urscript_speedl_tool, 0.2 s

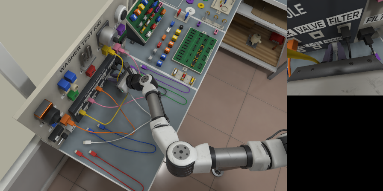R -62 1011 513, -72 57 39, 47 0 88, 16. Camera 1095, 8 92 39, 100 -9 0

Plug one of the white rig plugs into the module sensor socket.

speedl(in_tool([-0.003, -0.001, -0.003, 0.00, 0.00, 0.00]), a=5)
rq_move(184)
